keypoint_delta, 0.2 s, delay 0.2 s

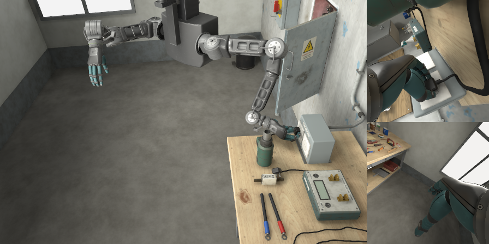R -440 708 1224, 4 100 -5, -7 -5 -100, 96, tips 15 -12 123, 21 106 124, 4 106 125, -13 107 122. L 466 1055 1126, 97 20 13, -14 0 99, 30, tips 15 -20 124, 23 -64 124, 6 -65 123, -11 -44 56. Camera 1135, -6 64 77, 100 9 0

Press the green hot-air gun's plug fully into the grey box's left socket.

R503502500501499500501499500 L506499502502495490499495519t506449477i498520493m499520492r500500500
